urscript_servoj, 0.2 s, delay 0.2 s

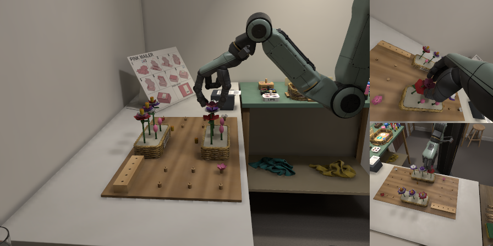R joints -46 5 131 -17 -99 18, 437 303 976, 6 1 -100, 94 33 6, 33, tips 19 29 149, 31 81 150, 8 82 149, -14 49 76. Torso joints 664. Base. Camera -197 1060 1261, 67 -66 -34, -72 -70 -4
servoj([-0.7993, 0.0903, 2.2950, -0.3041, -1.7315, 0.3137])
rq_move(182)
set_thumb([0.019, 0.029, 0.149])
set_index([0.031, 0.081, 0.150])
set_middle([0.008, 0.082, 0.149])
set_ring([-0.014, 0.049, 0.076])
set_torso([0.664])
set_base([0.000, 0.000, 0.0000])

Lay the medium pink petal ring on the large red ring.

servoj([-0.8161, 0.0644, 2.2550, -0.3081, -1.6704, 0.3505])
rq_move(190)
set_thumb([0.020, 0.032, 0.148])
set_index([0.031, 0.079, 0.150])
set_middle([0.008, 0.081, 0.149])
